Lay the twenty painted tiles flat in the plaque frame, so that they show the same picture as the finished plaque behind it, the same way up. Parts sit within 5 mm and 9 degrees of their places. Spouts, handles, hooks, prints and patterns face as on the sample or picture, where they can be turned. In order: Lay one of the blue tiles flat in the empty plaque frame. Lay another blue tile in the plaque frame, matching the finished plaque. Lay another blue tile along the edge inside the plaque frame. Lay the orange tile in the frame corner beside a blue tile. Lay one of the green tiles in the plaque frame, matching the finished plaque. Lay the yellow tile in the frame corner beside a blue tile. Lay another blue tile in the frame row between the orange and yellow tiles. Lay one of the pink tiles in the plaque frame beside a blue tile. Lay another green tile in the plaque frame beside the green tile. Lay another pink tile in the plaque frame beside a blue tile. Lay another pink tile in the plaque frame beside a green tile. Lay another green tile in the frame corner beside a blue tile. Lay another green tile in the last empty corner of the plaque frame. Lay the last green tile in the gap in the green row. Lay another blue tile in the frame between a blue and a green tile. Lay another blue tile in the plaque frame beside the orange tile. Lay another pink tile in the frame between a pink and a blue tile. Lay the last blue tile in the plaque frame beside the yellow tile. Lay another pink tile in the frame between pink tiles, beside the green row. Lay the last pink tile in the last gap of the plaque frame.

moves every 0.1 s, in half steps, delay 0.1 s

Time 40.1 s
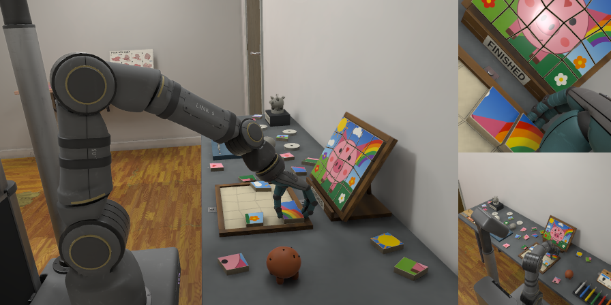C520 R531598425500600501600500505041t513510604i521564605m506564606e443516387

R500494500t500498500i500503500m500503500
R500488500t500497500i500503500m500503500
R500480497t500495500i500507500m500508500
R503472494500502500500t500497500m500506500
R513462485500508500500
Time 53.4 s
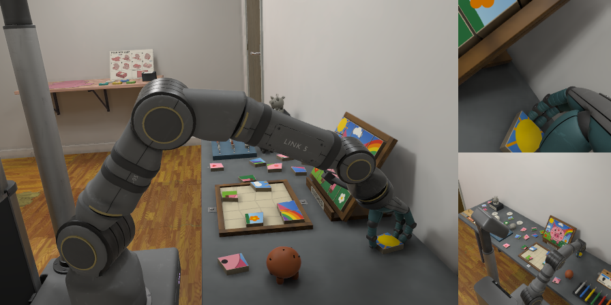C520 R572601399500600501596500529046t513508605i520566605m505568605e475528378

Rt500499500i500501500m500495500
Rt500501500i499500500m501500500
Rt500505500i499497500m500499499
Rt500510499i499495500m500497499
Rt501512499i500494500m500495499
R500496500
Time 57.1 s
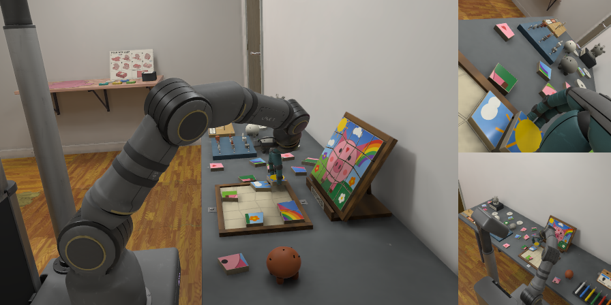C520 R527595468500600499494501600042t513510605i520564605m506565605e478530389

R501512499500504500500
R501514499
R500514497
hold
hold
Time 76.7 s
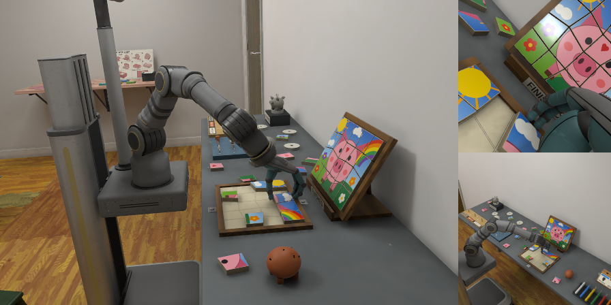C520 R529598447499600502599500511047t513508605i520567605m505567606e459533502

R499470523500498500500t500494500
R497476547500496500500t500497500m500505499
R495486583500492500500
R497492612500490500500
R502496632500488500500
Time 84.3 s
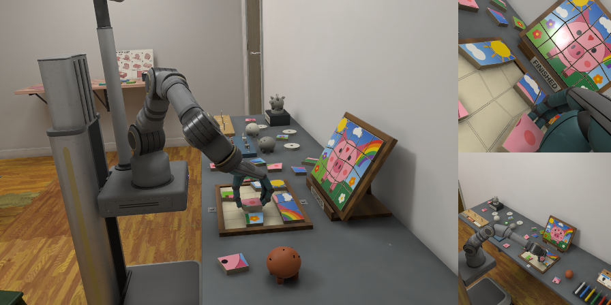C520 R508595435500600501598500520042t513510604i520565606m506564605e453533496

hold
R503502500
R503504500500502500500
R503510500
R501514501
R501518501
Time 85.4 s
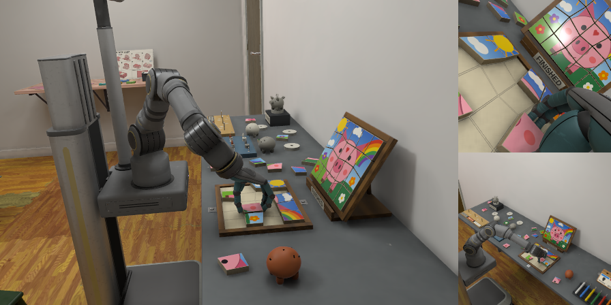C520 R509599435500600501598500519042t514510604i520565606m506564605e453534496

hold
Rt500509499i500495499m499496499
R501500499t500503500i500498500m500499500
Rt500499500i500501500m500501500
R500498500t500499500
R501494501t500498500i500502500m500502500
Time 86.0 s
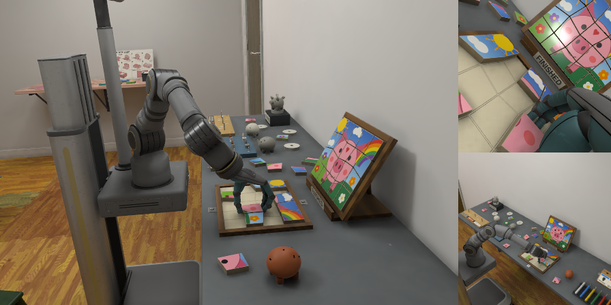C520 R509599435500600501598500519044t513508604i520566606m505565605e453534496

R501490501t500498500i500503500m500503500
R501480501t500495500i500507500m500507500
R503468503500498500500t500496500m500507500
R512456519500494500500t499499500
R528452539500488500500
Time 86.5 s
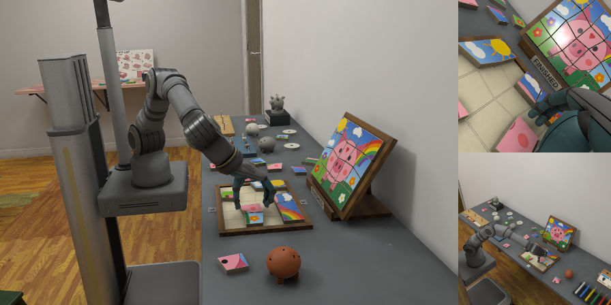C520 R509595435500600501598500520055t513504605i520572606m505572605e453534496

R547464571500480500500
R563480595501472501500t500501500
R573494612501468501500
R577498616500464500500
R579500618500464500500
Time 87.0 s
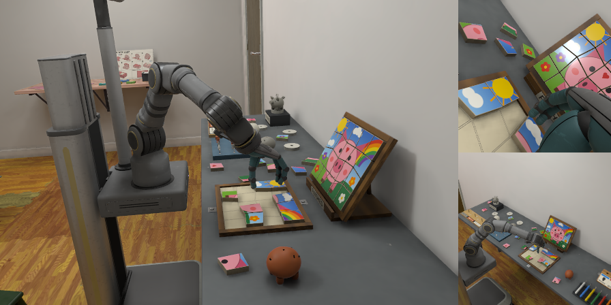C520 R520590452499600501593500536055t513505604i520573606m505573605e454530502

R579500618500464500500
R580500619500466500500
R579500621500466500500
R577500619500464500500
R577500619500464500500
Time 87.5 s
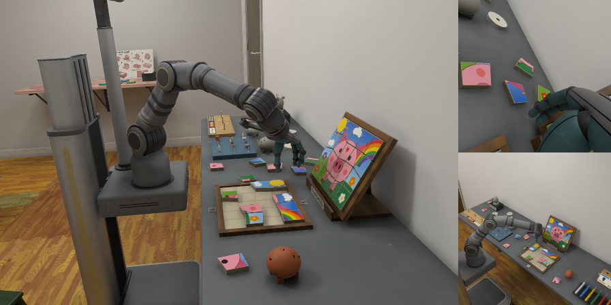C520 R537590477499600501581501559055t513505604i520573606m505573605e459530508

R579500618501464499500
R579498618501466499500
R576500615500466500500
R572502608500468500500
R556510587500474500500
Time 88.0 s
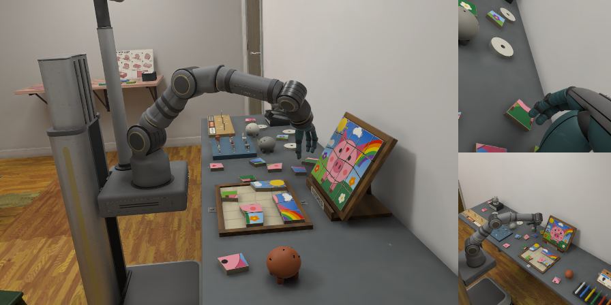C520 R554590502498600500562501578055t513505604i520573606m505573605e469535512

R540516561501482499500
R521516532
hold
hold
hold
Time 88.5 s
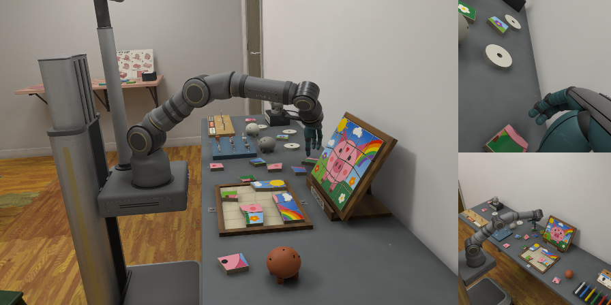C520 R561592512499600500554500584055t513505604i520573606m505573605e476542515

hold
hold
hold
R499500499
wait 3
R501518499t500503500i500498500m500497500
R501536499t500505500i500496500m500495500
R500546500t500505500m500495500
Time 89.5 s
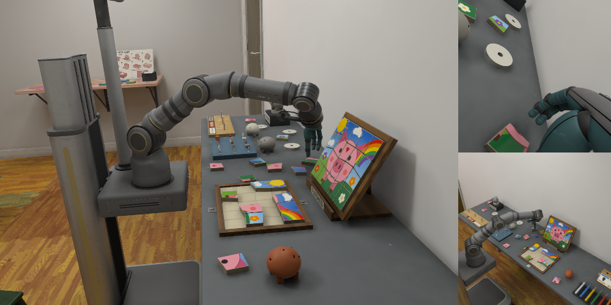C520 R561594512499600500554500584053t513506604i520572606m505572605e476542514

R500540500t500505500i500496500m500495500
R500526500t500504500i500495500m500495500
Rt500504500i500495500m500495500
Rt500504500i500495500m500495500
Rt500504500i500494500m500495500
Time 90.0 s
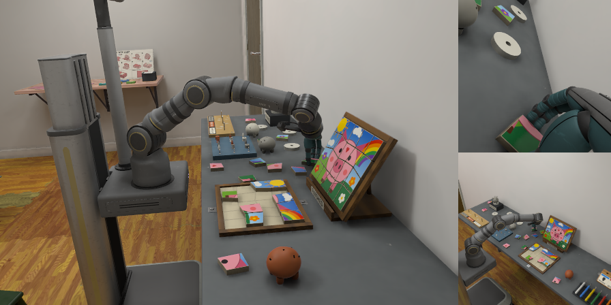C520 R561601512499600500554500584039t513513605i520565606m505564605e477543514

Rt500504500i500494500m500495500
Rt500499500i500494500m500500499
Rt500504499i500499499m500499499
Rt500509499i499498499m500497499
Rt501514498i499497499m500495499
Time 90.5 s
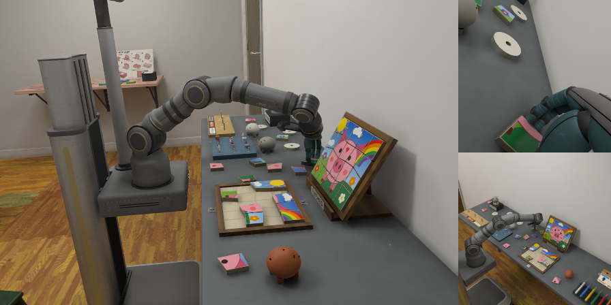C520 R561600512499600500554500584035t513513604i520561606m505562605e477543514

R500496500t501512498i499495499
R500486500i499494499m500494498
R499472499
R491458490500504500500
R478454476500508500500
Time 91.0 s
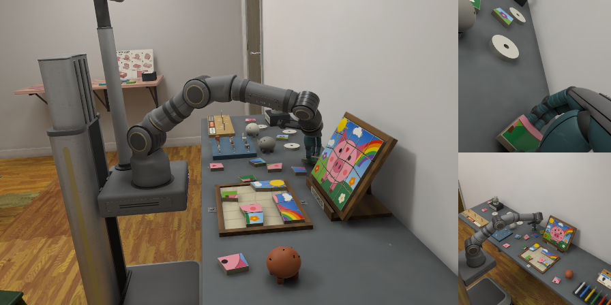C520 R561598512499600500554500584034t513515604i520562605m506561605e477543514

R455464451500518500500
R434480428500528500500e443442500
R415492410500536500500
R406496401501540501500
R402498397500540500500
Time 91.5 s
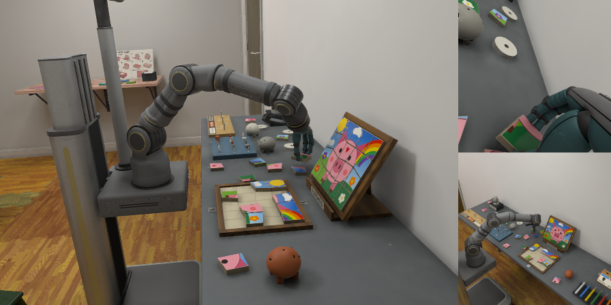C520 R549592499499600501568500574034t513515604i520562605m506561605e467533514

R404500396500542503500
R402500397499542501500
R402500397500542503500
R404498396500540500500
R404500396500540500500
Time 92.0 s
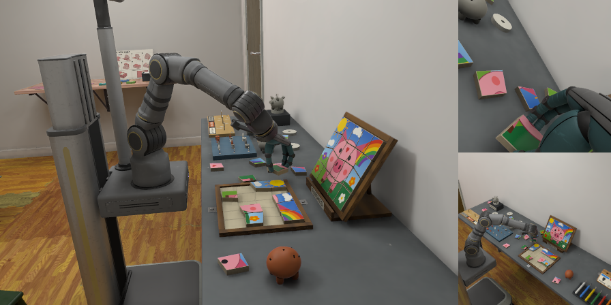C520 R528592477499600501587500550034t513515604i520562605m506561605e454525514

R404500396500540500500
R402500397499542501500
R404498398500542503500
R406498401499540501500
R420500413500534500500
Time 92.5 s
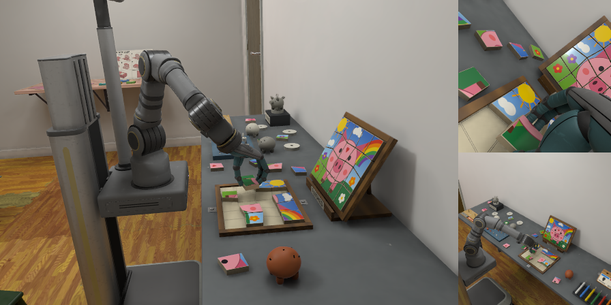C520 R507592456499600501598500521034t513515604i520562605m506561605e446522512

R435502429500526500500
R461510457500516500500
R480516478
R495516494499504501500
hold
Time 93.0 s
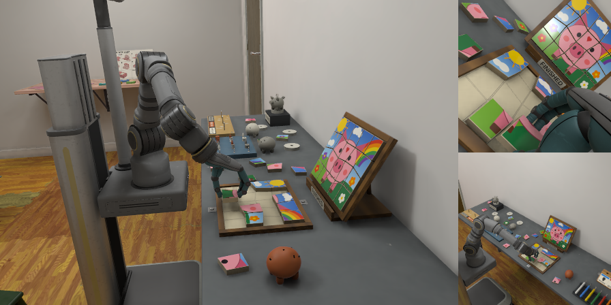C520 R496594444500600501600500506034t513515604i520562605m506561605e444523509

hold
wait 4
R503498500
hold
hold
R501500501
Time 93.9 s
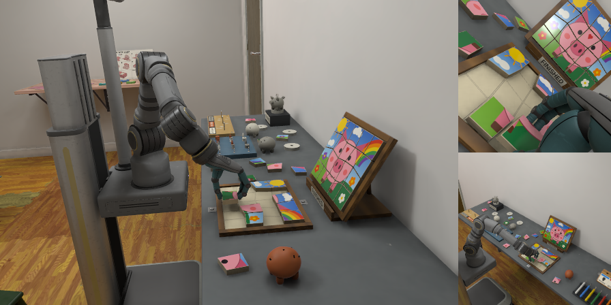C520 R496595444500600501600500505034t513515604i520562605m506561605e444523509

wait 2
R501502501500498500500
R501504499
R501508499
R501512499
R501516501
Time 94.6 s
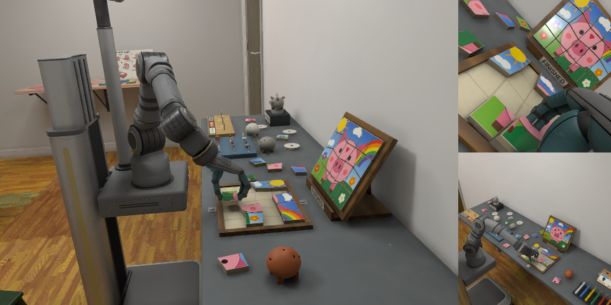C520 R496595444500600501600500506034t513515604i520562605m506561605e444523508

R501518501
hold
R500506500
hold
hold
hold
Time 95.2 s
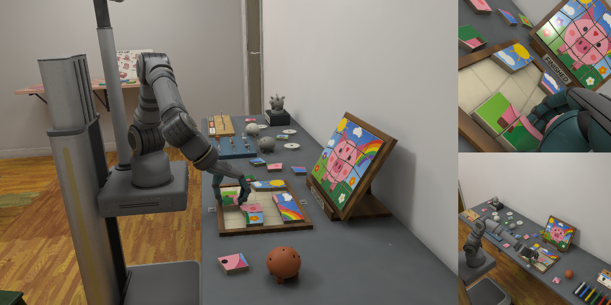C520 R496598444500600501600500506034t513515604i520562605m506561605e445524507

Rt500508499i500496499m499495499
R500502500t500503500i500499500m500498500
R501500499t500499500i500501500m500501500
Rt500499500i500502500
R503494500t500498500i500502500m500502500
R501490501t500498500i500503500m500503500
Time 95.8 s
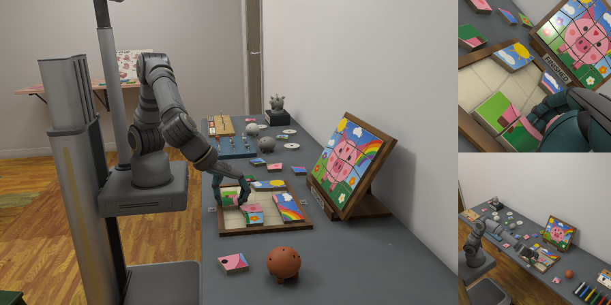C520 R496598444500600501600500506037t513513604i520563605m505562605e445524507

R501478501500498500500t500495500i500506500m500507500
R500470506500496500500t500492500i500510500m500510500
R496470522500486500500i500508500
R492476545500472500500t500496500
R487486580500450500500
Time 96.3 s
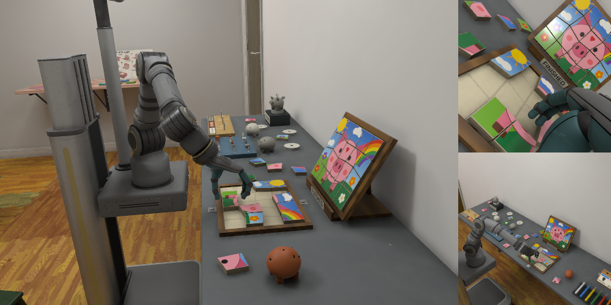C520 R496594445500600501600500509053t513506605i520572605m505572605e444523509

R483492608500430500500
R479498628501418501500
R476500636501414501500
R476500636501412501500
R476500639501412501500
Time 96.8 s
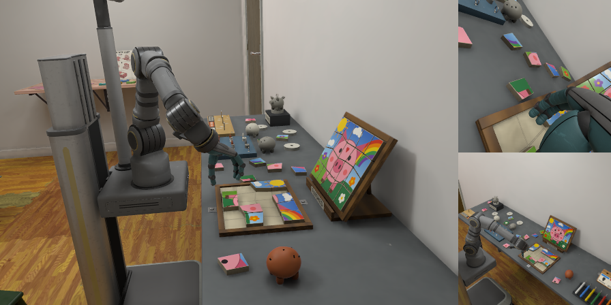C520 R492592467499600500585501553056t513505605i520574605m505573605e439519516

R476500639501410501500
R477500638501410501500
R477500635501412501500
R478500626501420501500
R482500601501436501500
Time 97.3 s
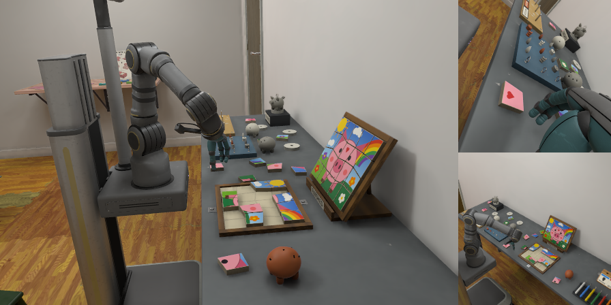C520 R487592496499600499535501594056t513505605i520574605m505573605e434517525

R487500572501454501500
R494500538503474500500
hold
hold
hold
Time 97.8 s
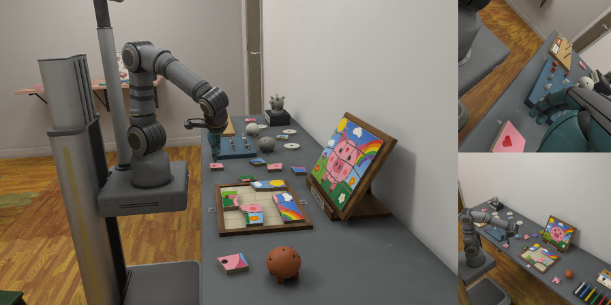C520 R485592511499600500503500600056t513505605i520574605m505573605e431516529

hold
hold
R501520499t500503500i500497500m500497500
R501538499t500506500i500495500m500495500
R501548499
R501542499t500505500i500495500m500495500
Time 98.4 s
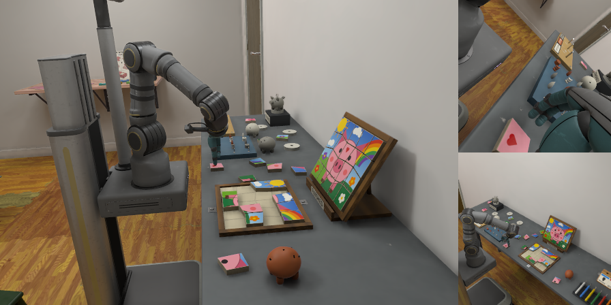C520 R485596510499600500503500600049t513508605i520570605m505570605e432516528

R500528500t500504500i500495500m500495500
Rt500504500i500495500m500495500
Rt500504500i500495500m500495500
Rt500504500i500495500m500495500
Rt500499500i500499500m500495500
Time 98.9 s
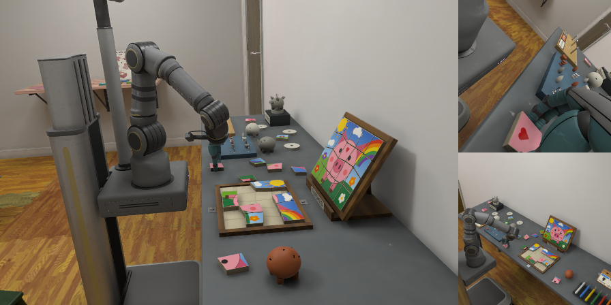C520 R485601510499600500503500600038t513513605i520564605m505563605e434517527

Rt500501500i500499500m500499500
Rt500506499i500498499m500499499
Rt501512498i500495499m500498499
Rt501513498m500496499
R500498500i499494499m500495499
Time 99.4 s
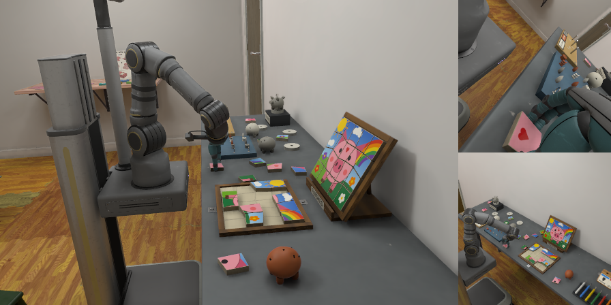C520 R485601510499600500503500600036t513514604i520563605m506562605e434517527

R501486499i499493499
R501472499
R505456493500508500500
R509452486499520501500
R518464470500542500500
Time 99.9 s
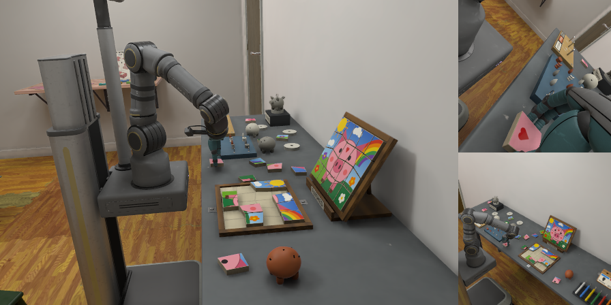C520 R485596510499600500505500600035t513514604i520563605m506562605e433516528

R524480456500562500500
R529494443500578500500
R532498438500586500500
R534500436500588500500
R535500435500590500500
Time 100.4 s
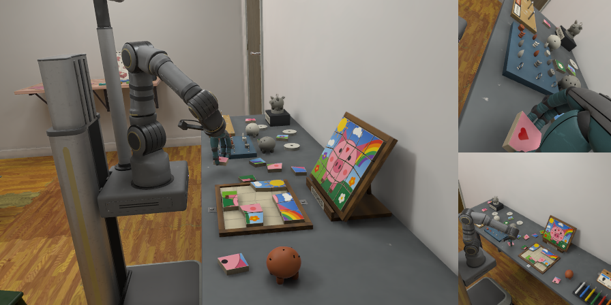C520 R490592500499600500552500586035t513514604i520563605m506562605e431516528

R534500433500590500500
R534498433500590500500
R532498435499588499500
R534498436499588499500
R534500436499588499500
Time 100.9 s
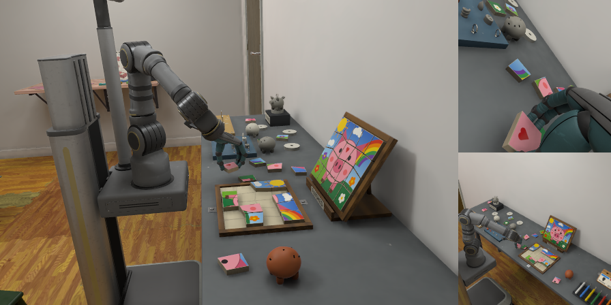C520 R497592486499600502593501536035t513514604i520563605m506562605e429516529

R534500436500590500500
R534500436499590501500
R535500438499590501500
R535500438497590500500
R535500438497588500500
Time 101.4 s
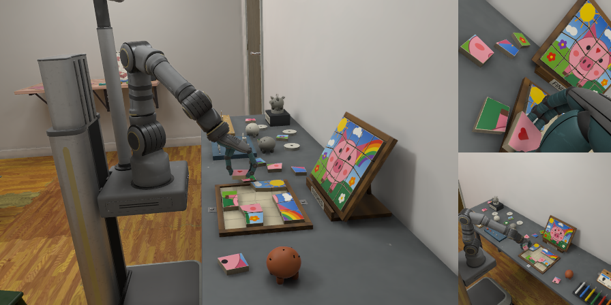C520 R504592472499600502596502470035t513514604i520563605m506562605e429516529

R537498436497588500500
R537500436499588499500
R538498435499590499500
R538498435497590500500
R537498434496590501500
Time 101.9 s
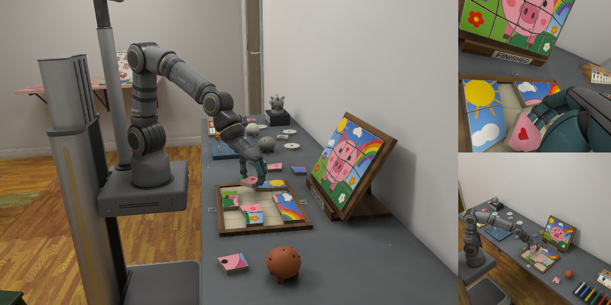C520 R511592459501600503558502418035t513514604i520563605m506562605e436517525

R534498436496588501500
R529500443496578501500
R524502456497562500500
R515510472499540501500
R508518485
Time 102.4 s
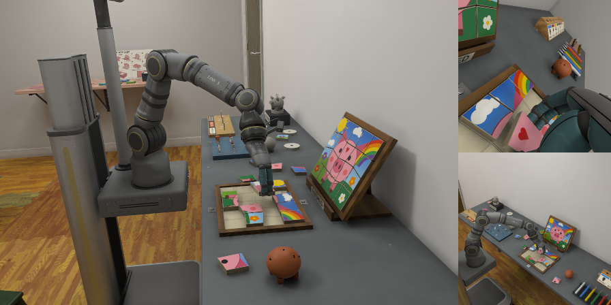C520 R517593446502600501504501400035t513514604i520563605m506562605e451522517

hold
R501510499
R501502501499500499500
hold
hold
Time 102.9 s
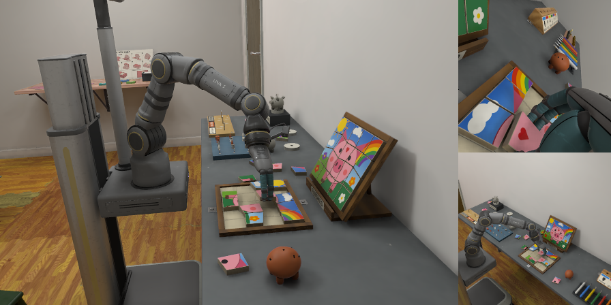C520 R518595445501600500499500400035t513514604i520563605m506562605e455524516

hold
R499502499500502500500
R499504499
R499510499
R500514500500502500500
R500518500
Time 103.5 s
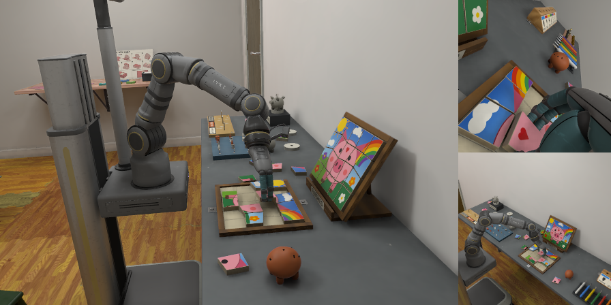C520 R518596445502600500498500400035t513514604i520563605m506562605e455524516

R500518500
R500514500
hold
hold
hold
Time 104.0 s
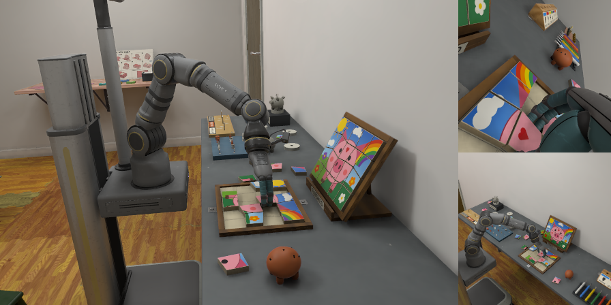C520 R517599445502600500497500400035t513514604i520563605m506562605e456525516

R500500500t501508499i500495500
Rt500503500i500498500m500499500
Rt500499500i500501500m500501500
R500498500t500499500i500501500m500502500
R500494500t500498500i500502500m500502500
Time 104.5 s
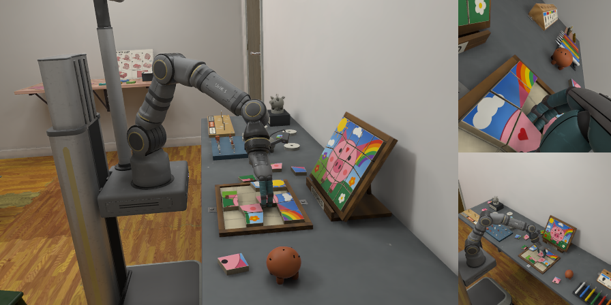C520 R517599445502600500497500400038t513513604i520564605m506563605e456525516

R500490500t500498500i500503500m500503500
R500482500t500495500i500506500m500507500
R503474503t500490500i500511500m500512500
R505468514t500492500m500510500
R509468533501498501500
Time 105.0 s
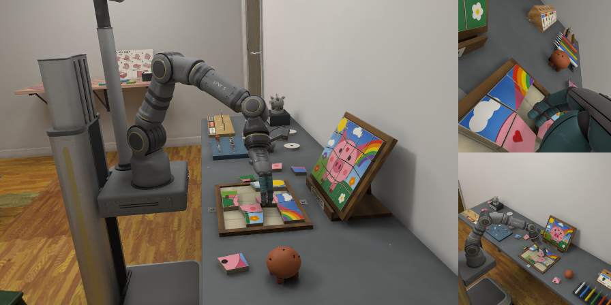C520 R517596445502600500497500400053t513506605i520572606m506572605e455525516

R514476563501496501500
R519488589
R522496610500494500500
R526500620500494500500
R527500624500494500500
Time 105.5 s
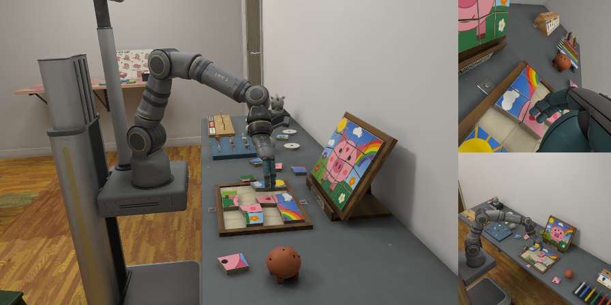C520 R521592461502600500500500400060t513503604i520576606m506576605e452522521

R527500624500494500500
R526500626501494501500
R526500623500494500500
R525500619501494501500
R524500609500494500500
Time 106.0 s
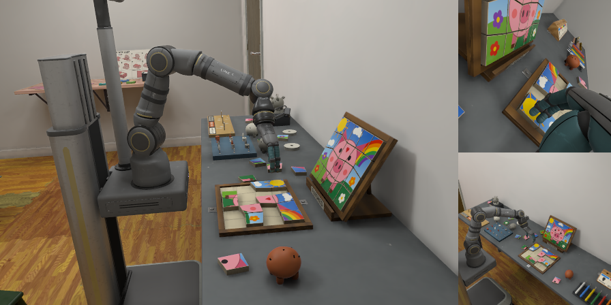C520 R527592488502600500504500400060t513503604i520576606m506576605e449520528

R519500586
R513500559e506502503
R507500531501498501500
hold
hold
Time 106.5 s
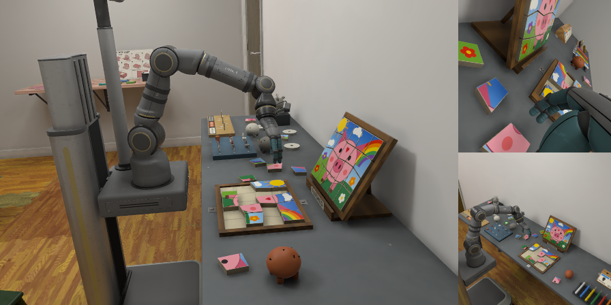C520 R530592503501600500507500400060t513503604i520576606m506576605e450520530

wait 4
R500500497
hold
hold
R500520497t500505500i500496500m500495500
R500538497
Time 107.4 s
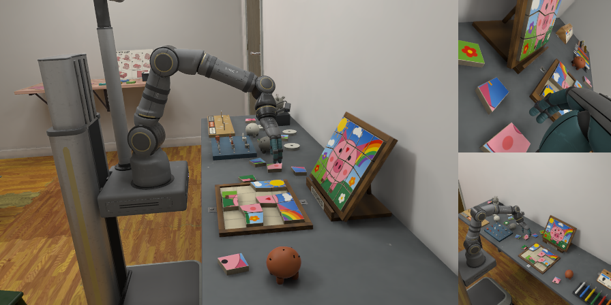C520 R530592503501600500507500400060t513503604i520576606m506576605e451520530

R500550497t500505500i500496500m500495500
R500542500t500505500i500496500m500495500
R500528500t500504500i500496500m500495500
Rt500504500i500496500m500495500
Rt500504500i500495500m500495500
